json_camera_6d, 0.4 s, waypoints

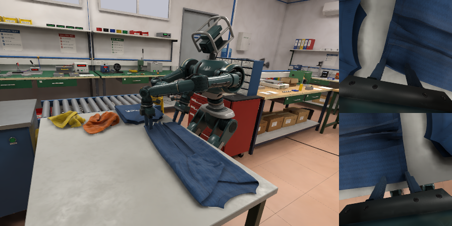R 47 55 1214, -35 93 14, -51 -31 80, 50. L -126 75 1122, 3 93 37, 51 31 -81, 50. Base. Camera 1274, 6 -94 -33
{"right": {"position": [0.047, 0.055, 1.214], "rotation": [-0.786, -0.206, -0.583, -0.512, -0.312, 0.800], "gripper": 0.050}, "left": {"position": [-0.126, 0.075, 1.122], "rotation": [0.862, -0.208, 0.461, 0.506, 0.308, -0.806], "gripper": 0.050}, "base": [0.000, 0.000, 0.000]}

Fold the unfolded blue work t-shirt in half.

{"right": {"position": [0.045, 0.061, 1.215], "rotation": [-0.782, -0.212, -0.585, -0.512, -0.315, 0.799], "gripper": 0.050}, "left": {"position": [-0.125, 0.081, 1.124], "rotation": [0.866, -0.214, 0.451, 0.498, 0.313, -0.808], "gripper": 0.050}, "base": [0.000, 0.000, 0.000]}
